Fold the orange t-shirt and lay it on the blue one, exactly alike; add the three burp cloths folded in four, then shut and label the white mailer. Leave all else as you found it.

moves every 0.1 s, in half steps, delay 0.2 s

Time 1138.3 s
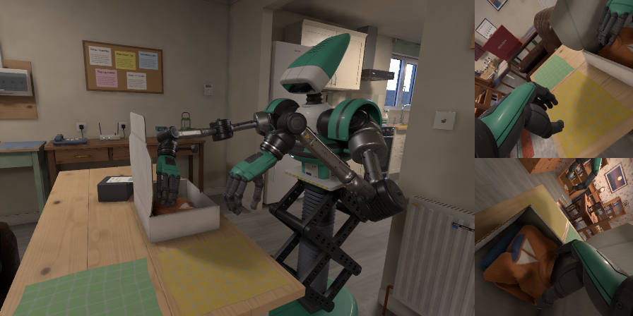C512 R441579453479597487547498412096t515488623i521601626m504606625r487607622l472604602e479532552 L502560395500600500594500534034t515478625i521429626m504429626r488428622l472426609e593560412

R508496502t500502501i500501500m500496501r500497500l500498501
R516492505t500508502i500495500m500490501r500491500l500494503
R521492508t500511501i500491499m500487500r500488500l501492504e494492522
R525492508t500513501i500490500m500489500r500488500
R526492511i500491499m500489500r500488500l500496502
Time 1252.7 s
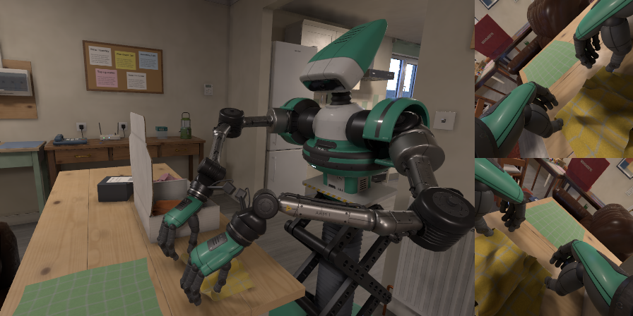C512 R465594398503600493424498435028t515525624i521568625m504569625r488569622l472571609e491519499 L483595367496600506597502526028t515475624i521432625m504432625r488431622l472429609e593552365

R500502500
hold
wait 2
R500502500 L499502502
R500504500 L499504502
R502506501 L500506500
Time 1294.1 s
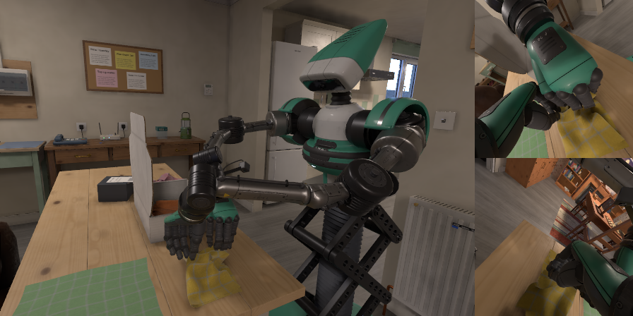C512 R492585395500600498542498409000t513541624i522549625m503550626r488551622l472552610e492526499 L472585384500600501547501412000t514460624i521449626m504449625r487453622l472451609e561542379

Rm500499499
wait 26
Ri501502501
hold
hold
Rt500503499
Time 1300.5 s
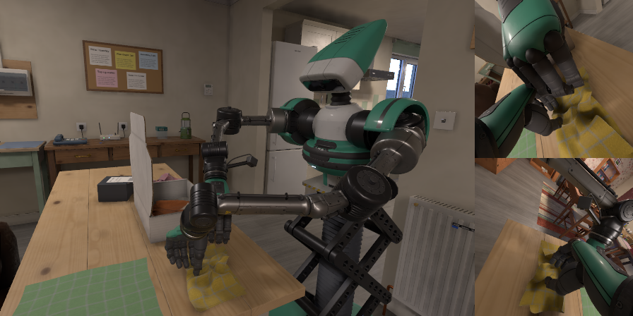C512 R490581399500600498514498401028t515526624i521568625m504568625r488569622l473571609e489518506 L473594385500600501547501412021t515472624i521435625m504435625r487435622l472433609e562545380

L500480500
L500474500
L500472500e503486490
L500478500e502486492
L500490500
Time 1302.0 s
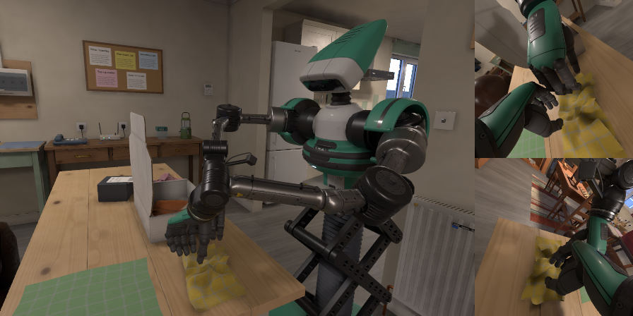C512 R486580402501600498499498400028t515526624i521568625m504568625r488569622l473571609e488515510 L475584382499600501560501420028t515474624i521432625m504431626r487431622l472429609e569544373

R483498513500522500500 L508490486502476501500
R481498512501524498500 L511490486500474500500
R481498512501524498500 L511492486500472500500
R482498510498524499500 L509494485500472500500
R481498507498526499500 L508494486500472500500
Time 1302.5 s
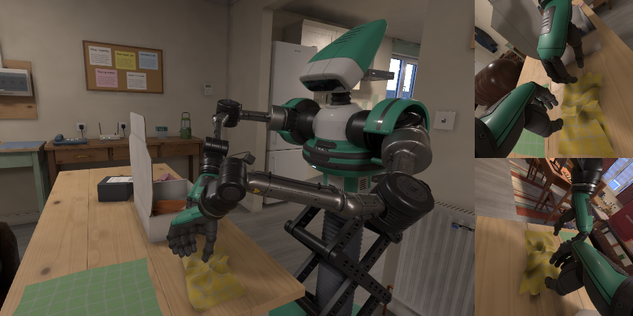C512 R481580406502600498478499402028t515526624i521568625m504568625r488569622l473571609e487511513 L477581378499600501577502437028t515475624i521431625m504431626r487431622l472429609e576546369

R482500506501526498500 L510496487500470500500
R485500502501524498500 L509498489500470500500
R484500500500522500500e502492492 L507498488500470500500
R484502500500520500500e502492492 L507500488502470501500
R485502498498520499500 L507502488503472499500
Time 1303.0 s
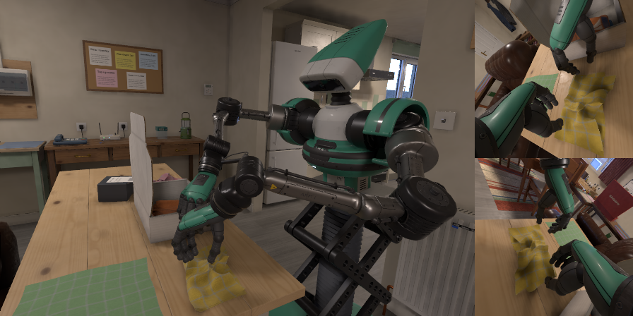C512 R476580407503600497456499410028t515526624i521568625m504568625r488569622l473571609e488509513 L480580374498600501592502461028t515475624i521431625m504431626r487431622l472429609e584547366

R485504498498518499500 L507504488503472499500
R485504498500518500500 L508504491503472499500
R485506498500518500500 L508506491503472499500
R486506496498516499500 L506506490502474501500
R488508497498516499500 L505506491502474501500
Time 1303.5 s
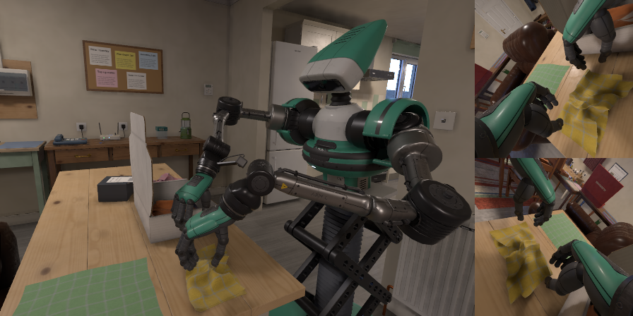C512 R472581407503600496440499420028t515526624i521568625m504568625r488569622l473571609e488509511 L481580371498600503599502487028t515475624i521431625m504431626r487431622l472429609e589548364

R486508496500516500500 L504508493503476499500e511498497
R486508496500514500500 L506508494503476499500
R489508495500514500500 L504508493502478501500
R489510495500514500500 L505510496502480501500
R489508495498512499500 L505510496503480499500
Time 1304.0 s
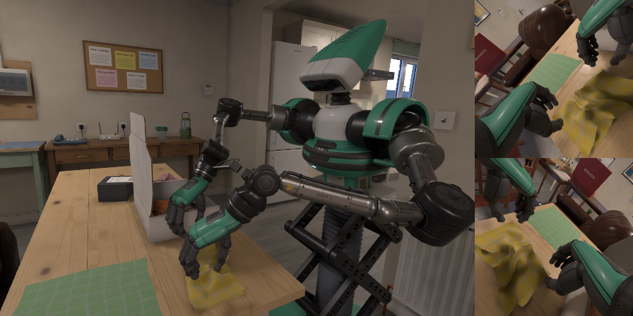C512 R468583406504600494429499430028t515526624i521568625m504568625r488569622l473571609e488510508 L483582369497600505599502512028t515475624i521431625m504431626r487431622l472429609e592548363

R490508497498510499500 L503508495501482498500
R493506496500510500500 L502506497500486500500
L501504498500492500500
R498500499
hold
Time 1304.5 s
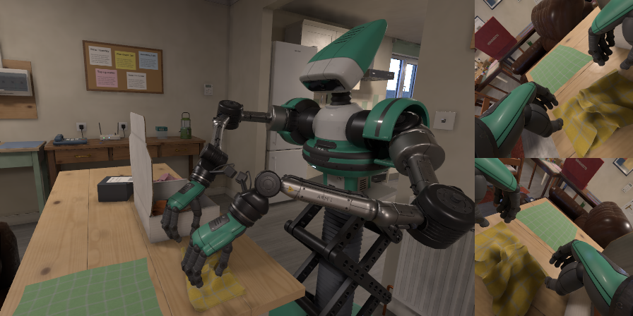C512 R465585405504600494421499438028t515526624i521568625m504568625r488569622l473571609e489512505 L484585367496600506596502529028t515475624i521431625m504431626r487431622l472429609e593550364

L501500503500500500500
hold
L500500500
R500502500500506500500 L494502491
R501504498500512500500 L488506486500502500500
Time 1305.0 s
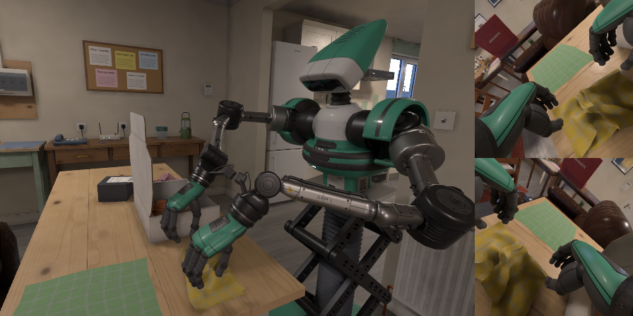C512 R465585404503600494421499439028t515526624i521568625m504568625r488569622l473571609e489512505 L484585367496600506595502530028t515475624i521431625m504431626r487431622l472429609e593550364

R501510498499516502500e505498484 L484512481
R502514497499518502500 L484514481500502500500
R502516497500520500500 L486516485500504500500
R501520498500520500500 L488520488
R501522498500512500500 L492522493502502501500
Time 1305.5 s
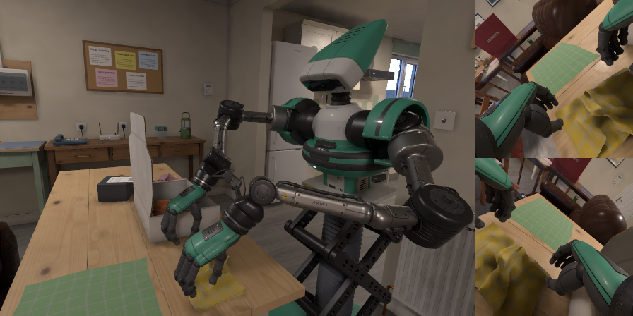C512 R465587404502600493415498447028t515526624i521568625m504568625r488569622l473571609e490512502 L481587364497600506596502529028t515475624i521431625m504431626r487431622l472429609e590550365

R502524501 L495524497
R502524501 L497524498
R500522500 L498520499
R500512500 L500512500
hold
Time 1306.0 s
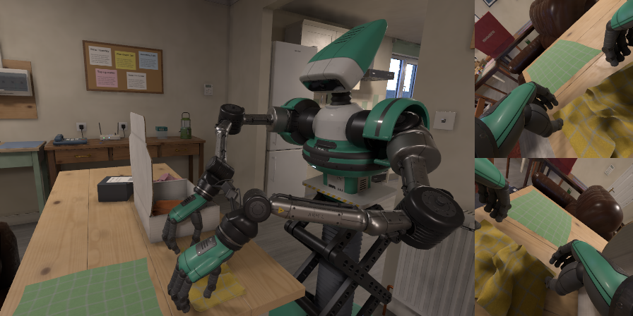C512 R465594404502600493410499456028t515526624i521568625m504568625r488569622l473571609e491516499 L478594362497600507596501527028t515475624i521431625m504431626r487431622l472429609e588552367

hold
hold
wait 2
R501502498 L500502500
R501504498 L500504500
R500506500 L499506502
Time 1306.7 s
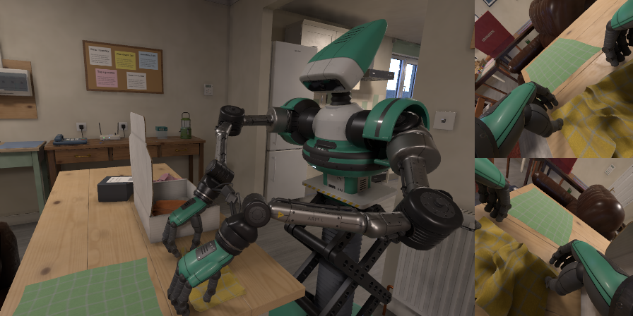C512 R465595404502600493410499456028t515526624i521568625m504568625r488569622l473571609e491517499 L478596362496600507596502527028t515475624i521431625m504431626r487431622l472429609e588553367

R500506500 L499506502
R502506501 L500506500
R502506501 L502506501
R500506500
R498508499 L500508500
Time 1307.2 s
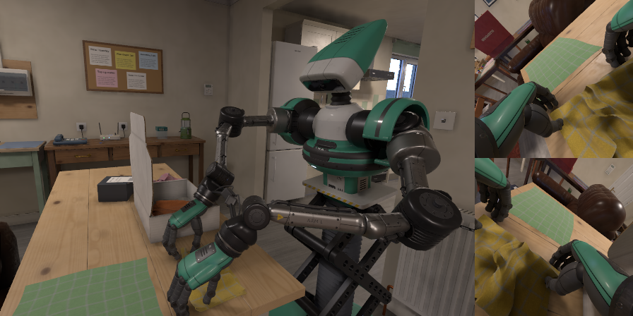C512 R466597403502600493410498456028t515526624i521568625m504568625r488569622l473571609e491518498 L478597362496600507596502527028t515475624i521431625m504431626r487431622l472429609e588553367

Lt500501500
R500508500
Rt501499501
hold
L500508500t500501501
hold
Lt500502501
hold
Rt501502500i500497500m500497500r500497500l500497500 Lt501498500i500502500m500503500r500503500l500503500
Rt501505500i500495500m500495500r500495500l500495500 Lt501495500i500505500m500505500r500505500l500505500
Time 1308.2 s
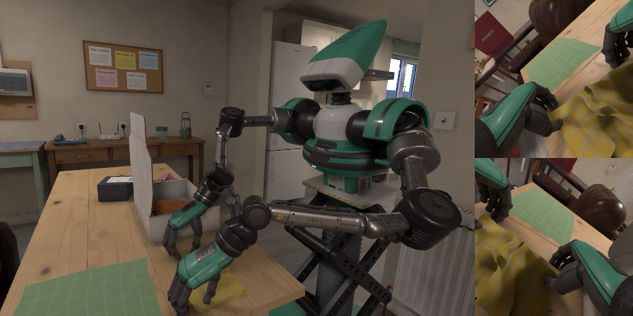C512 R466597403502600493410499456027t515526624i521568625m504568625r488569622l473571609e491519498 L478597362496600507596502527028t514474624i521431625m504431625r487431622l472429609e588553367

R498506499t500505500i500495500r500495500 Lm500505500r500505500
R498506499t500505500i500495500m500495500r500495500l500496500 Lt500495500i500505500m500505500r500505500l500505500
Rt500505500i500495500m500495500r500495500l500496500 Lt500495500i500505500m500505500r500505500l500505500
Rt500505500i500495500m500495500r500495500l500496500 Lt500495500i500505500m500505500r500505500l500505500
Rt500506500i500494500m500495500r500495500l500496500 Lt500494500i500505500m500506500r500505500l500505500
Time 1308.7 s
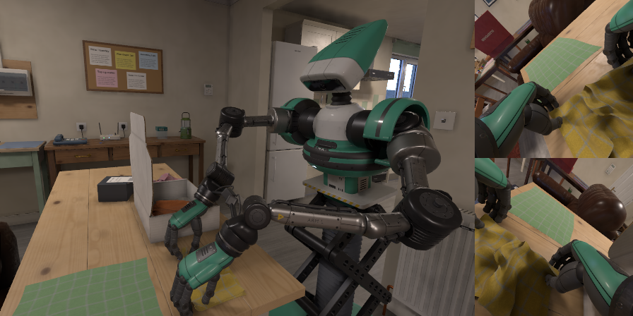C512 R466597403502600493410499456018t515530625i521562626m504562625r488563622l473565609e491519498 L478597362496600507596502527018t515470625i521437625m504437626r487437622l472435609e588553367

Rt500506500i500494500m500495500r500495500l500496500 Lt500494500i500505500m500506500r500505500l500505500
R498508499t500506500i500494500m500495500r500495500l500496500 Lt500494500i500505500m500506500r500505500l500505500
Rt500507500i500494500m500495500r500494500l500496500 Lt500493500i500506500m500506500r500505500l500505500
Rt500503499i500493499m500494500r500494500l500496500 Lt500493499i500506499m500506499r500506500l501505500
R497508501i500493498m500494499r500494500l500496500 Lt500497499i500507499m500507499r500506500l501505500
